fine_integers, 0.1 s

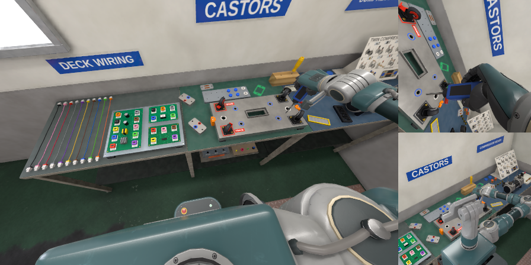R 489 -550 295, 26 -48 -84, 95 26 14, 34, tips -1 21 122, 21 67 124, 5 72 125, -11 78 121, -27 85 109. Base. Head -10 60. Camera 118 -19 717, 49 -8 -87, -17 -98 0
48909,-55012,29451,16174,20305,-3041,3391,-61,2063,12241,2083,6672,12430,485,7236,12510,-1099,7807,12142,-2658,8516,10918,0,0,0,-1751,10458

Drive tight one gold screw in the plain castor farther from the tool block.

49548,-60166,29348,16715,19777,-3306,1907,846,6264,10647,2008,4773,11736,485,5746,11946,-1095,7155,12046,-2712,8381,10946,-7,0,1,-1732,10445
